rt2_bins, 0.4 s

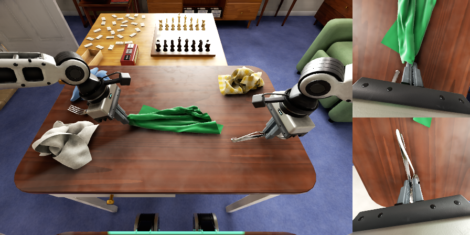R 353 -276 846, 0 0 -100, 99 11 0, 8. L 408 165 837, 0 -31 -95, -100 0 0, 2. Base. Head 0 54. Camera 113 0 1261, 58 0 -81, 0 -100 0

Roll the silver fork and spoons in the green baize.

0 100 123 121 128 128 131 255 128 128 123 128 128 128 255 128 128 128 128 128
